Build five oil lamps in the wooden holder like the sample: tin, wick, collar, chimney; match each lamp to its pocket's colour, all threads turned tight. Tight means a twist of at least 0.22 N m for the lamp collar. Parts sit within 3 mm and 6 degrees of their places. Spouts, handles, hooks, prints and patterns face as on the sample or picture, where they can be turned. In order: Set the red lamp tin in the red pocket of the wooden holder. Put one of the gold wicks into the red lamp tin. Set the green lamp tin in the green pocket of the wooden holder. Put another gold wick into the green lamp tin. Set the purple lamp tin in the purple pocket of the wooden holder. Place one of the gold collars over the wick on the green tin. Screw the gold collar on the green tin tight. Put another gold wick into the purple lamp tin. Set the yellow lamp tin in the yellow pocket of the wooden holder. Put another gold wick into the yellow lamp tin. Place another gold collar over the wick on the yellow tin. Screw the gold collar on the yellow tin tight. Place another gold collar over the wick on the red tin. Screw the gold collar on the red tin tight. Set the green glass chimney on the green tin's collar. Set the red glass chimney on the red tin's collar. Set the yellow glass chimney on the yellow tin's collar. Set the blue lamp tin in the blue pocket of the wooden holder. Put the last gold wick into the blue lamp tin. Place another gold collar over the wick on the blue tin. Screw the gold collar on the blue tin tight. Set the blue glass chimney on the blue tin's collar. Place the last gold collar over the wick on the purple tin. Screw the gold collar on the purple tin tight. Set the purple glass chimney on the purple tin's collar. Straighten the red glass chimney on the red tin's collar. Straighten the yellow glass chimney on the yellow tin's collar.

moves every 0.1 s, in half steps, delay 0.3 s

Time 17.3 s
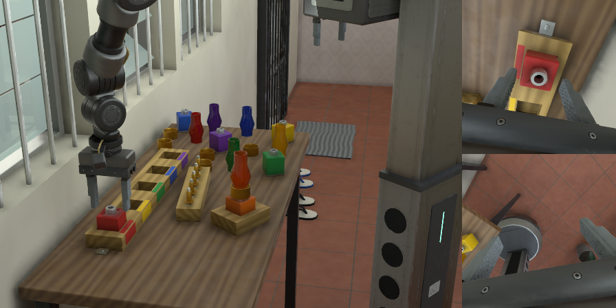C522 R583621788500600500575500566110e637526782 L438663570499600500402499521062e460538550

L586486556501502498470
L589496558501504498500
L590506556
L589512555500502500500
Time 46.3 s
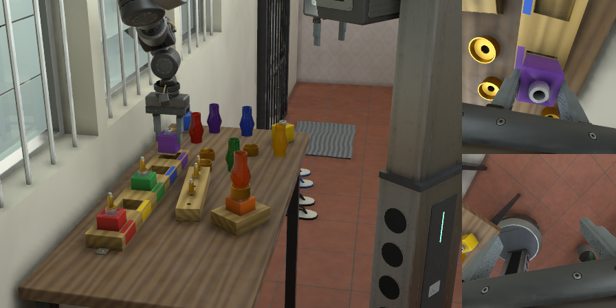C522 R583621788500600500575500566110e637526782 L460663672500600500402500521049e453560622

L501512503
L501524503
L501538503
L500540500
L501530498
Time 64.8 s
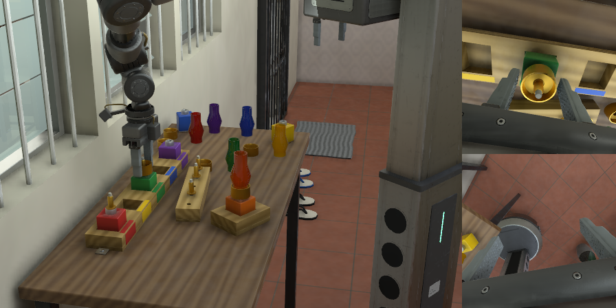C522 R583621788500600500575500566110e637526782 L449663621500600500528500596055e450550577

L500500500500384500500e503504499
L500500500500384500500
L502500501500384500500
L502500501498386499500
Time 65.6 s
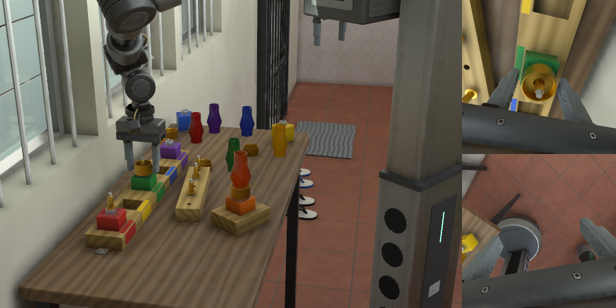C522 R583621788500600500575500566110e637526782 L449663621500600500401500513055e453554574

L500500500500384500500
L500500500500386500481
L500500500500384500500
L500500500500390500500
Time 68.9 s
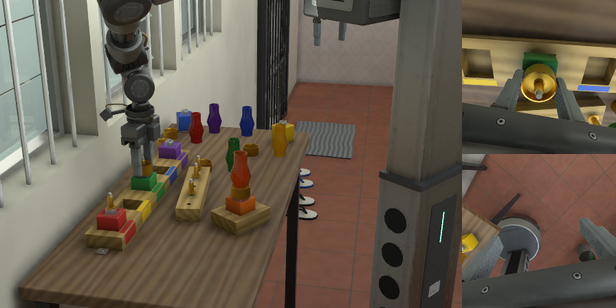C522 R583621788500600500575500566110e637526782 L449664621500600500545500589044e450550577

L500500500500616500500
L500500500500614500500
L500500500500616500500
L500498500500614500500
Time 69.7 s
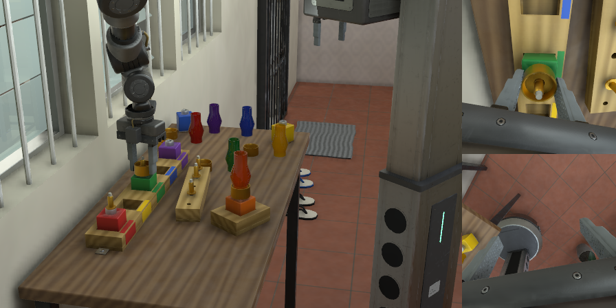C522 R583621788500600500575500566110e637526782 L449664621500600500587500450044e449547581

L501500498500396500500
L500500500500384500500
L501500498500384500500
L500500500500386500500e503504495
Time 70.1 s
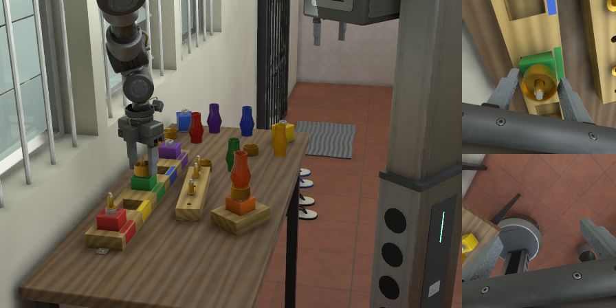C522 R583621788500600500575500566110e637526782 L449664621500600500586500448056e448546582

L500500500500386500500
L499500502500384500500
L500500500498386499500
L500500500500386500500
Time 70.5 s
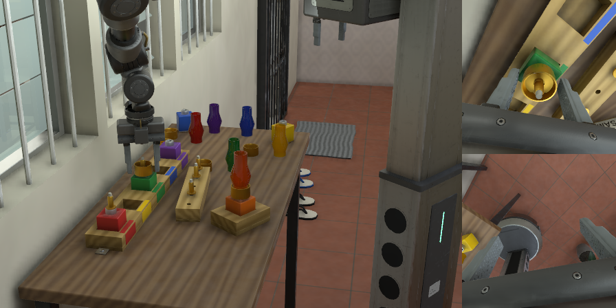C522 R583621788500600500575500566110e637526782 L449664621500600500596500527056e449548579

L501500498500384500500
L501500498500384500500
L500498500498384499500
L500500500500386500500e501502498
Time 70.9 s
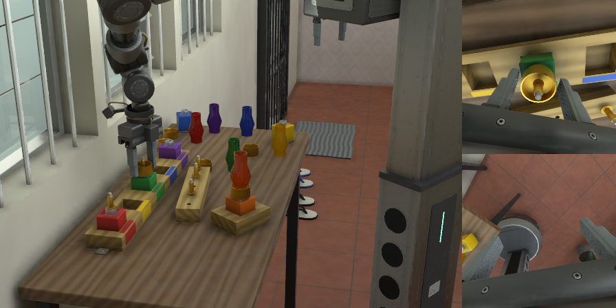C522 R583621788500600500575500566110e637526782 L449664621500600500547500588056e450550578

L500500500500386500500
L500500500500384500500
L500500500500384500500
L501500498498384499500
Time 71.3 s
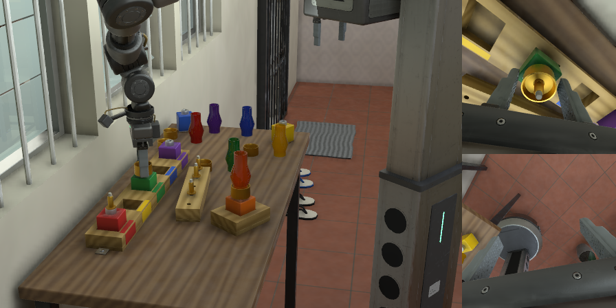C522 R583621788500600500575500566110e637526782 L449664621500600500468500595056e451552576

L502500501500384500500
L501500503500384500500
L500500500500384500500
L500500500500386500500e503506499
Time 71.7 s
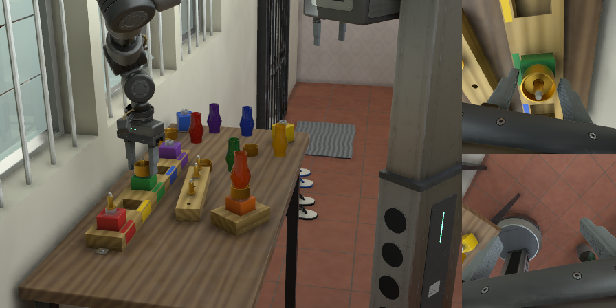C522 R583621788500600500575500566110e637526782 L449664621500600500409500542056e452553574

L500500500500384500500
L500500500500384500500
L501500498500384500500
L500498500500386500481
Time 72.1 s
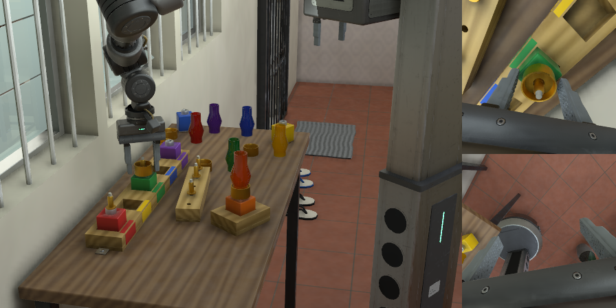C522 R583621788500600500575500566110e637526782 L449664621500600500407500463056e453555573

L500498500500386500500e503506499
L500500500500392500500
L500500500500430500500
L500500500500472500500
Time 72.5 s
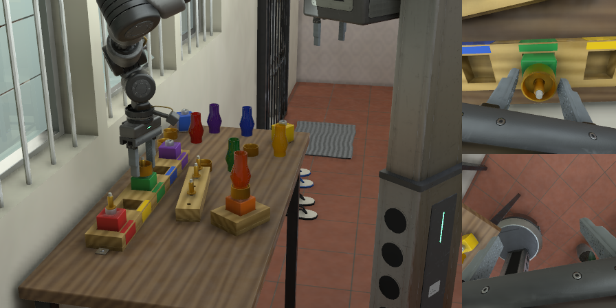C522 R583621788500600500575500566110e637526782 L449664621500600500454500411056e454557572

hold
L500500500500500500491
hold
hold
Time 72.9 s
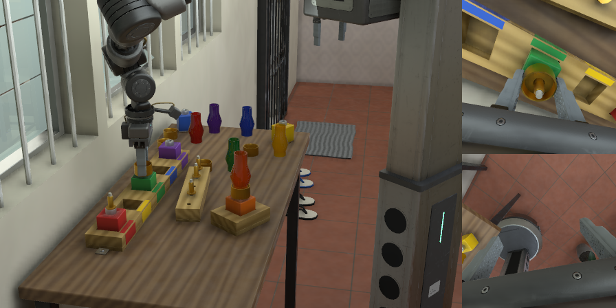C522 R583621788500600500575500566110e637526782 L449664621500600500504500400043e455558572

hold
L500500500500546500500
L500500500500592500500
L500500500500614500500
L500500500500616500500e493490510
L500500500500618500500
L500500500500618500500
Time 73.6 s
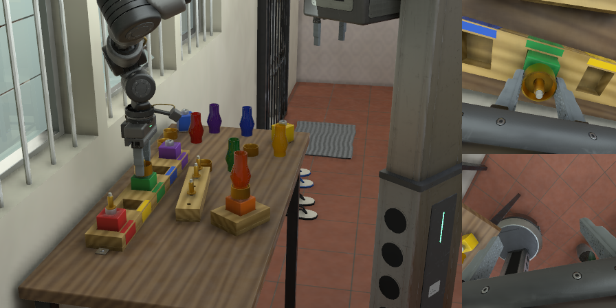C522 R583621788500600500575500566110e637526782 L449664621500600500474500404043e454557572

L500500500500618500500
L500500500500618500500
L500500500500618500500e493488510
L500500500500618500500
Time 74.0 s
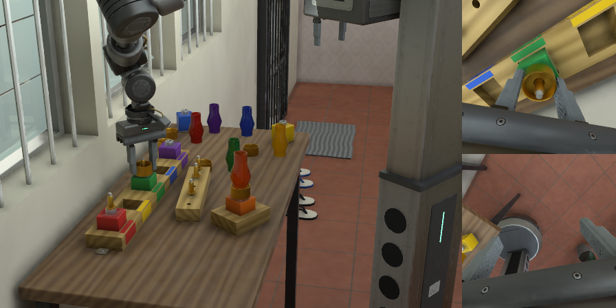C522 R583621788500600500575500566110e637526782 L449664621500600500412500453043e453556573

L500500500500618500500
L500500500500616500500
L500500500500614500500
L500500500500616500500
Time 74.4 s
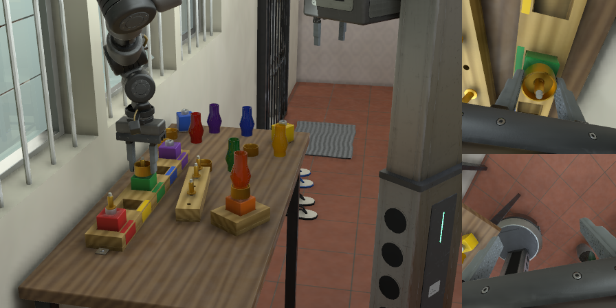C522 R583621788500600500575500566110e637526782 L449664621500600500406500533043e452554574

L500500500500618500500e493488510
L500500500500618500500
L500500500500616500500
L500500500500616500500
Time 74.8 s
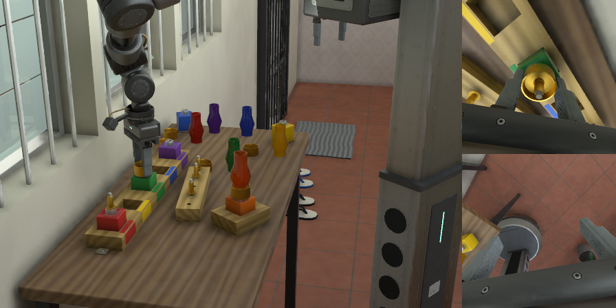C522 R583621788500600500575500566110e637526782 L449664621500600500459500591043e451552575

L500500500500618500500
L500500500502618501500e495488511
L500500500502618501500
L499500502500618500500
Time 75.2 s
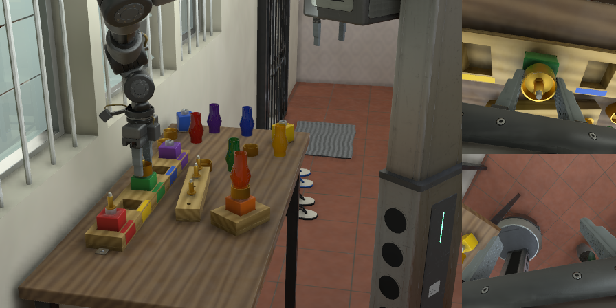C522 R583621788500600500575500566110e637526782 L449664621500600500539500592043e450551577

L500500500500620500500
L500500500500618500500
L500500500500622500500e493488514
L500502500500618500500
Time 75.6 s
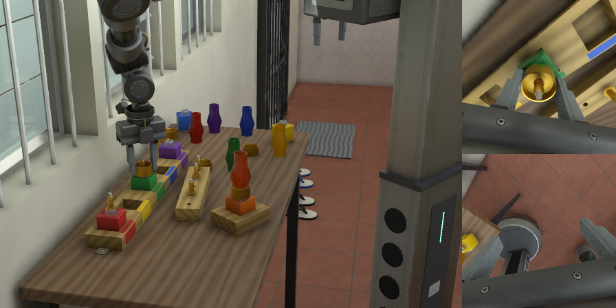C522 R583621788500600500575500566110e637526782 L449664621500600500594500534043e449548579

L498502499500602500500
L498500499500582500500
L498500499500558500500
L498500499500542500500
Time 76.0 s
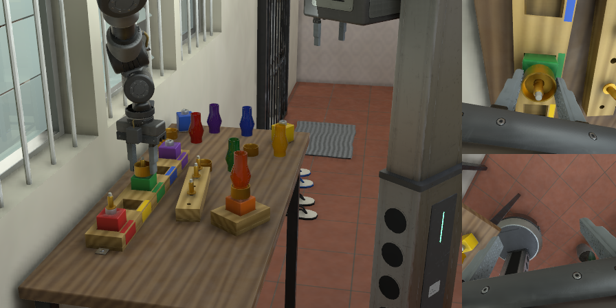C522 R583621788500600500575500566110e637527782 L449664621500600500590500456044e448546581

L500500500500522500500
hold
hold
hold
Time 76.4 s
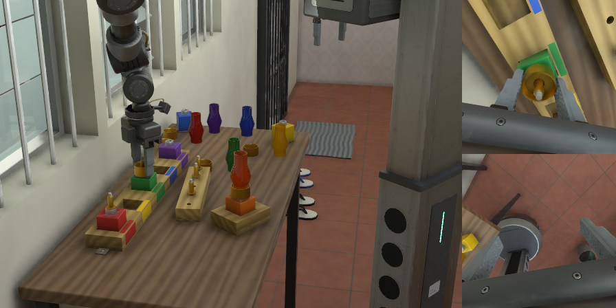C522 R583621788500600500575500566110e637526782 L449664621500600500562500421044e448545582

hold
L500500500500502500512
hold
hold
L500500500500500500500
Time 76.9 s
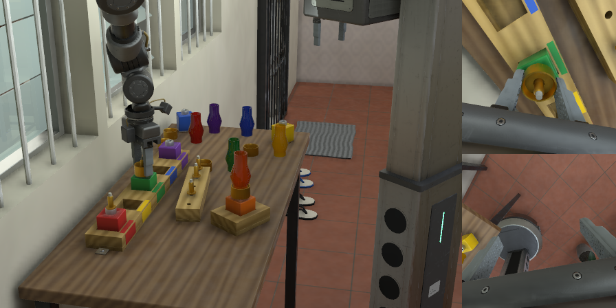C522 R583621788500600500575500566110e637526782 L449664621500600500559500419043e448545582

L500492500500498500500
L500476500
L502454501500492500500
L507436504500484500500
L520438514500476500500
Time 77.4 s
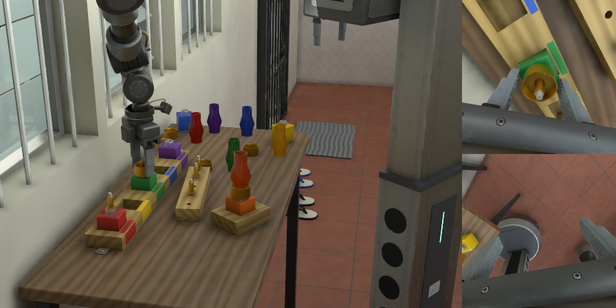C522 R583621788500600500575500566110e637526782 L449664621500600500559500419055e448545582

L539458529500468500500e495482511
L558484545500462500477
L572508556498462499500
L581522563498460499500
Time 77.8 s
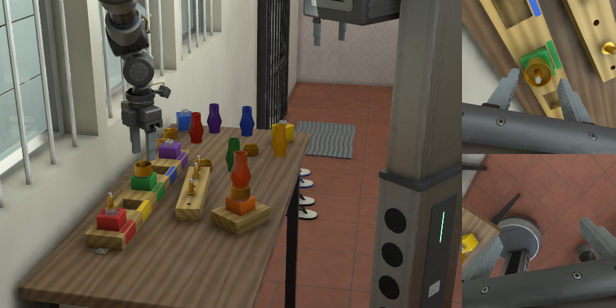C522 R583621788500600500575500566110e637526782 L450653622500600500567500425055e448540578

L582530563500460500500
L578532559500460500500
L572532554500460500500
L557526542500466500500e510536565
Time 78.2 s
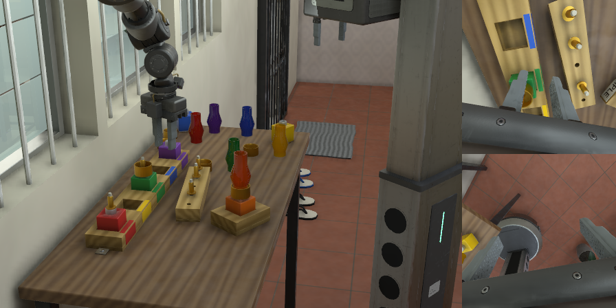C522 R583621788500600500575500566110e637526782 L464653633500600500584500446032e446543589

L539518529501478498500e507520544
L521510517501488498500e504512522
L508504506e503506508
hold
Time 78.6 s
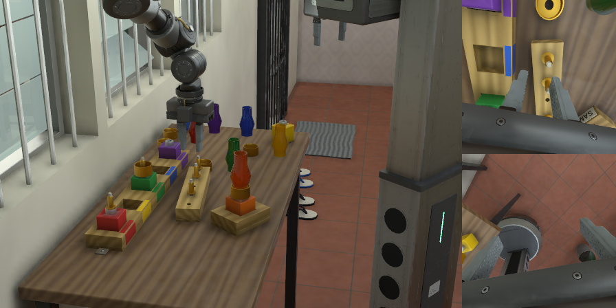C522 R583621788500600500575500566110e637526782 L478659643500600500595500470032e448552605

hold
hold
L501510498501500503500
L499520497
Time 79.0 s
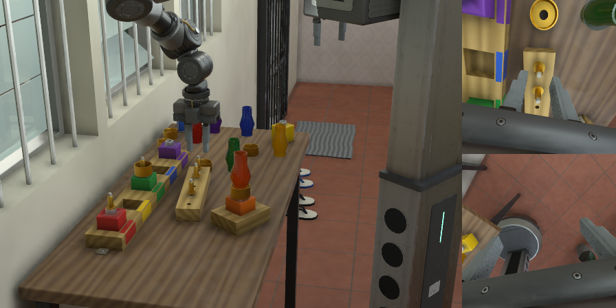C522 R583621788500600500575500566110e637526782 L481660646501600500597499476032e448554608

L499530497
L498534499
L501536498
L502530501
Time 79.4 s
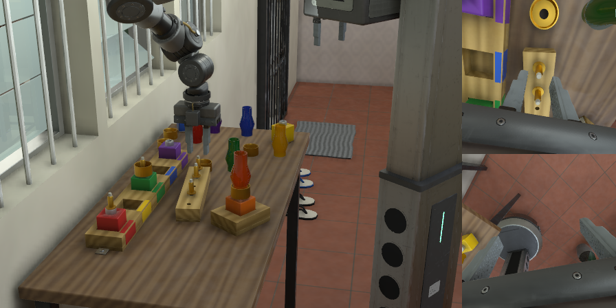C522 R583621788500600500575500566110e637526782 L481662645500600500597500475032e449555608

L502522501
L500514500500500500475
L500508500
L500506500
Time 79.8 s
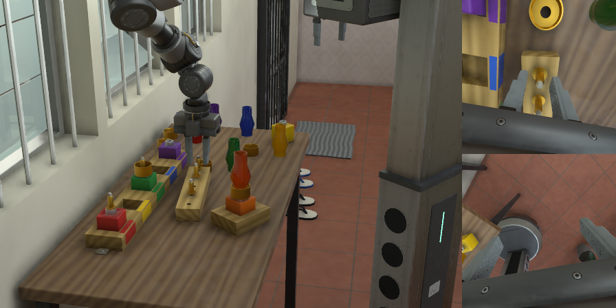C522 R583621788500600500575500566110e637526782 L481669645500600500597500475032e450559608

hold
hold
hold
hold
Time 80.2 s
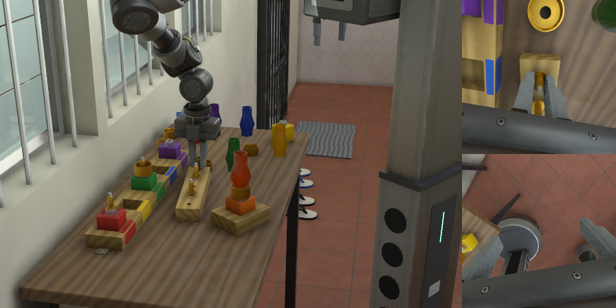C522 R583621788500600500575500566110e637526782 L481671645500600500597500475012e451561609

L498484499
L498464499
L499434502
L496414509
L479418530500498500500
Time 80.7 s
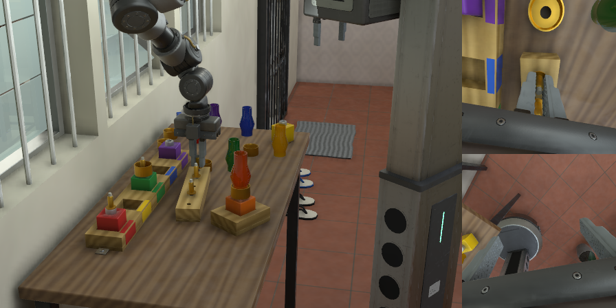C522 R583621788500600500575500566110e637526782 L481669645500600500597500476011e451560608

L459438551500496500500e488450528
L443462574498492499500e495462547
L434482583498492499500e502478555
L433494585500490500500e506490555
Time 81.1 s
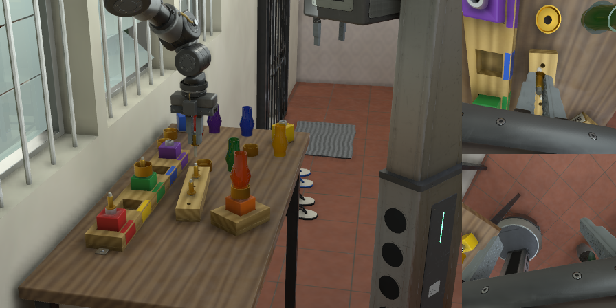C522 R583621788500600500575500566110e637526782 L478654649499600501597501476011e448551607

L438500579502492501500
L456500556502494501500
L471500535500496500500
L487500516
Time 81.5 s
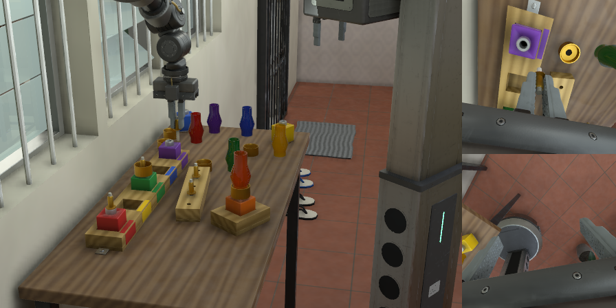C522 R583621788500600500575500566110e637526782 L465650665500600500598500482011e447546617

L495500506
hold
hold
hold
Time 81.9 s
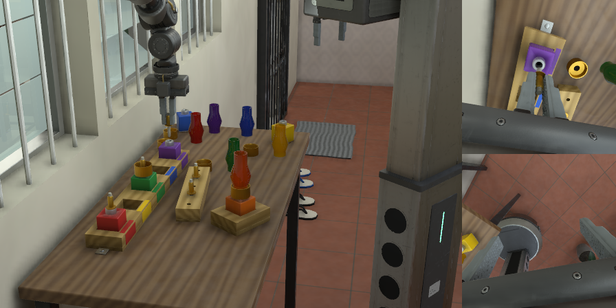C522 R583621788500600500575500566110e637526782 L460650672500600500599500485011e449546623

L500508500
L501518503
L502532501
L500540500
L498540499501500503500
L500536500
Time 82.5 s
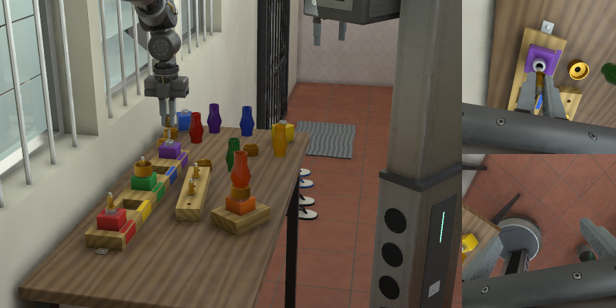C522 R583621788500600500575500566110e637526782 L460652672500600500599500485011e449547624

L501526498
L501516498
hold
hold
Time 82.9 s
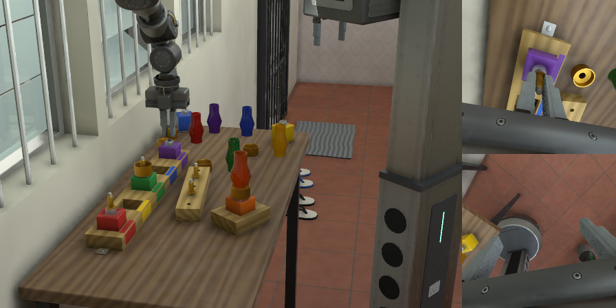C522 R583621788500600500575500566110e637526782 L460660672499600500599501485011e451552626

hold
L500502500500500500515
hold
hold
hold
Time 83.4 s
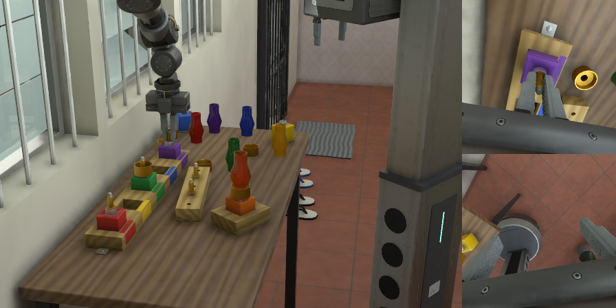C522 R583621788500600500575500566110e637526782 L460662672499600500599501485011e451553626

hold
hold
L500490500
L500474500
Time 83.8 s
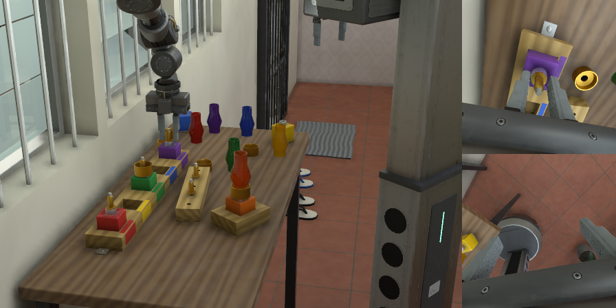C522 R583621788500600500575500566110e637526782 L460662672499600500599501485026e452553626

L502456501
L503442504
L515442519500502500500
L533458546500506500500
L554476567500512500500
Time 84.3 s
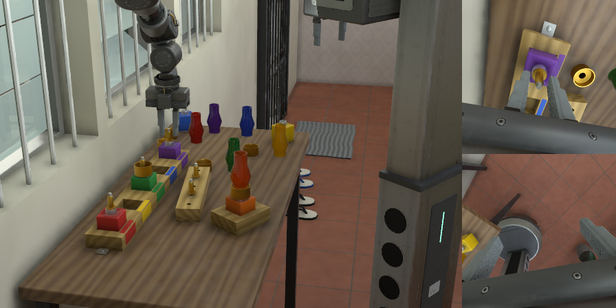C522 R583621788500600500575500566110e637526782 L460657672499600500599501485026e450550625

L566490578500516500500e530498587
L576496580500518500540
L581498576498518499540
L585500572500520500540
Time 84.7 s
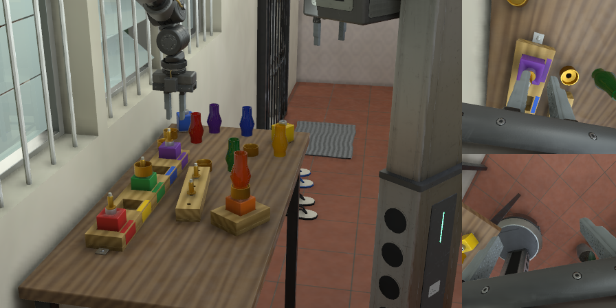C522 R583621788500600500575500566110e637526782 L466649680499600501598501481026e451546631

L588504566500520500530
L590506561500520500500
L594506558500518500500
L596508555500518500500
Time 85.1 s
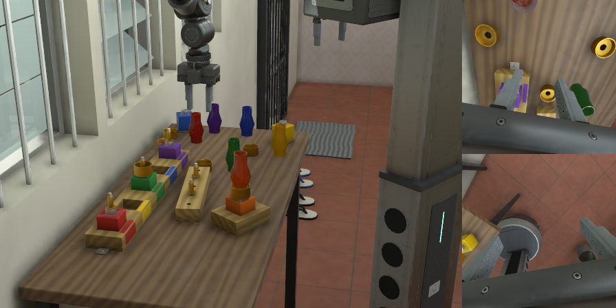C522 R583621788500600500575500566110e637526782 L482648696499600500595501468053e460547649

L597510551500518500500
L600512546500520500500
L602514538500520500500
L604516534500520500500
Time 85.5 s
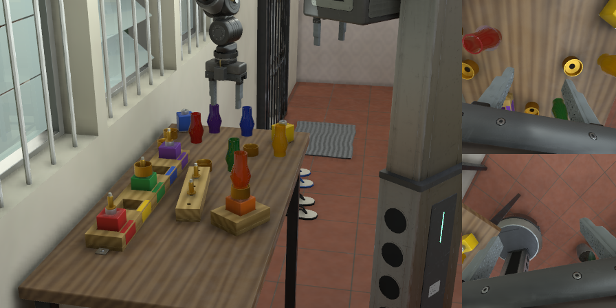C522 R583621788500600500575500566110e637526782 L501650708499600500590501456069e472550664

L604522530500518500500
L598530522501518498500
L589538515501518498500
L565540508500516500500
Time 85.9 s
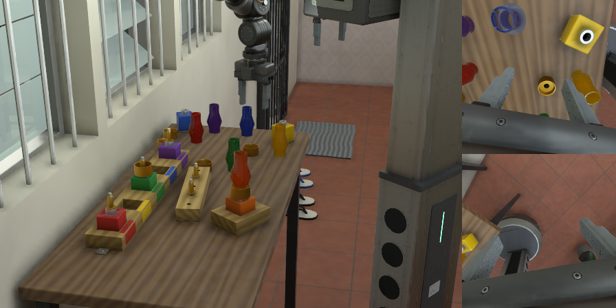C522 R583621788500600500575500566110e637526782 L522653716499600500582501443069e488554676

L537534503502512501500
L513522502
L501512498500502500500
hold
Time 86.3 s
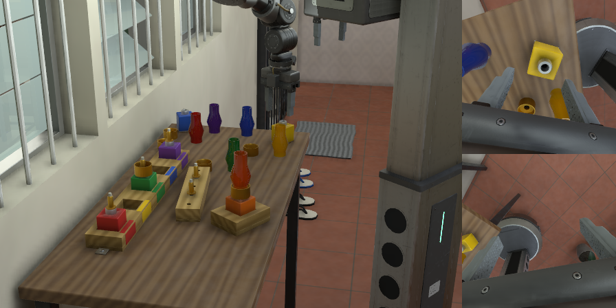C522 R583621788500600500575500566110e637526782 L540660720500600500575500434069e504559682

hold
hold
L499508502
L499518502501500498500
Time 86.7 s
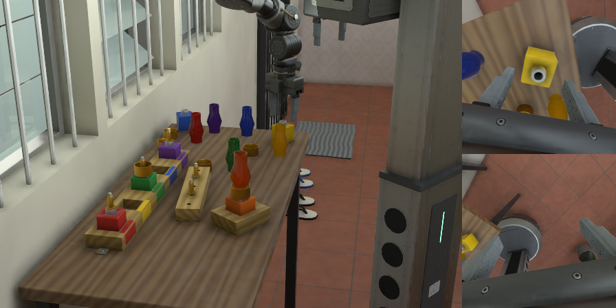C522 R583621788500600500575500566110e637526782 L541663720499600500573500432069e506561683

L500530500
L498538499
L500540500
L500534500e515532487
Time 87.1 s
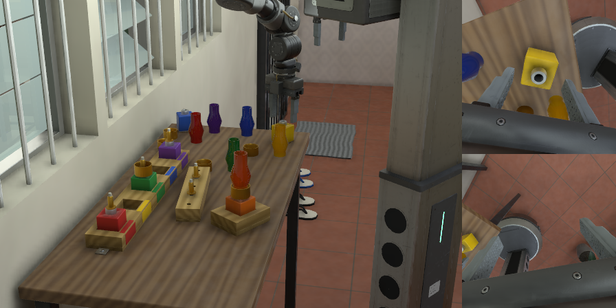C522 R583621788500600500575500566110e637526782 L541665720500600500573500432069e507562682

L501524498
L498516499500498500474
L498510499
L500506500
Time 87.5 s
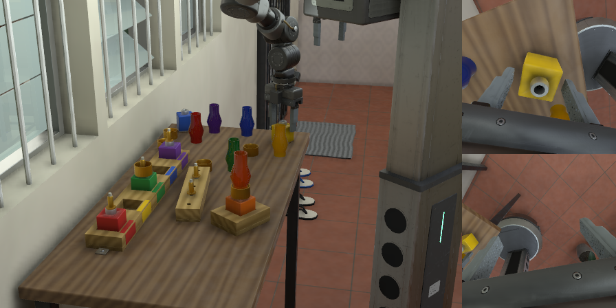C522 R583621788500600500575500566110e637526782 L541672721500600500573500431069e510568681

hold
hold
hold
hold
